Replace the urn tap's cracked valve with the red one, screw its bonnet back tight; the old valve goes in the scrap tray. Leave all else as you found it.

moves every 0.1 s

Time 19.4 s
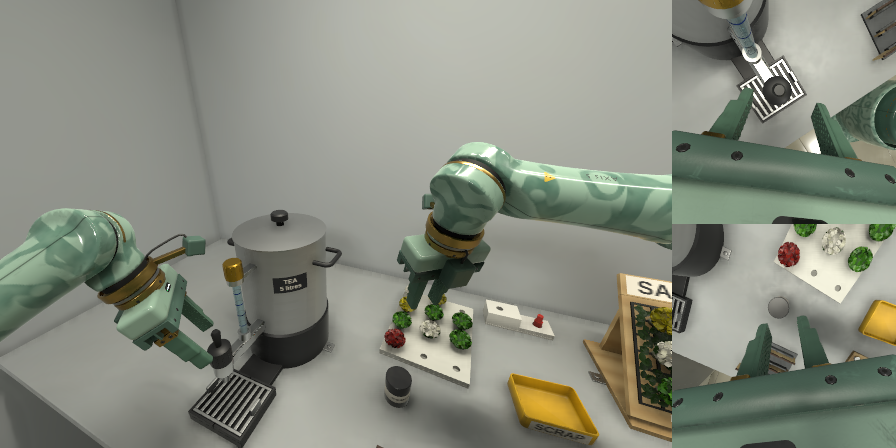C523 R532572339494597524597500526030e603526302 L445584330541590517538500408066e391562262 E480523

L504510511e511509507
L501503504
L499500500
hold
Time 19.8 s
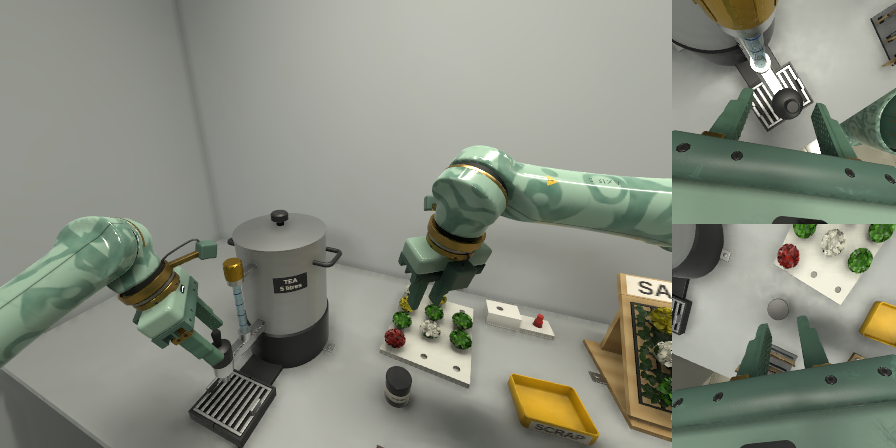C523 R532572339493597525597500525030e604527302 L447587334540590517539500408066e394564264 E480523

L500499499500500500500
hold
L500500500500503500497
L502500499500507500500
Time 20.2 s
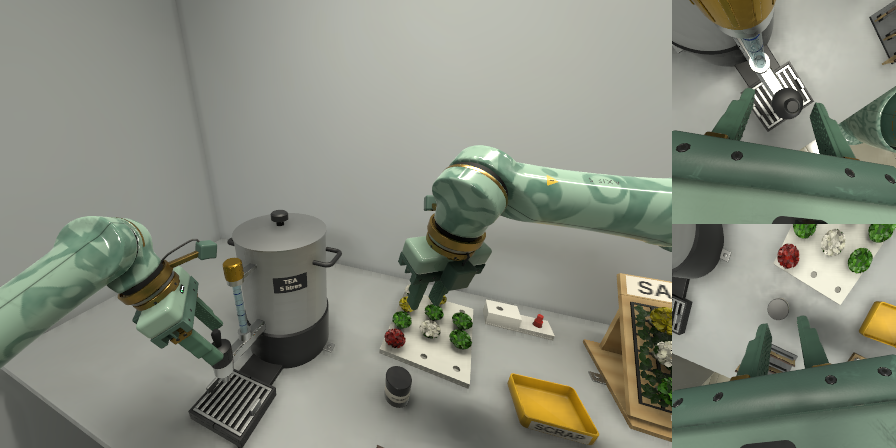C523 R532572339493597525597500526030e604527302 L447587334541590516536500407063e394564264 E480523

L504500499500513500495
L504501498500519500500
L504503498500523500496
L504506498500524500500
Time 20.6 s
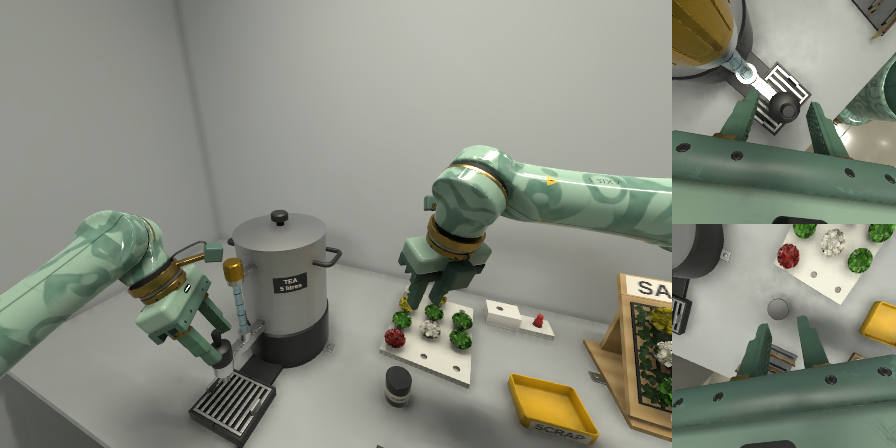C523 R532572339493597525597500526030e604527302 L448588333544590504509500400054e398563267 E480523

L503509498500523500496
L501511499500523500500
L500511499500520501500
L500508499501515501500
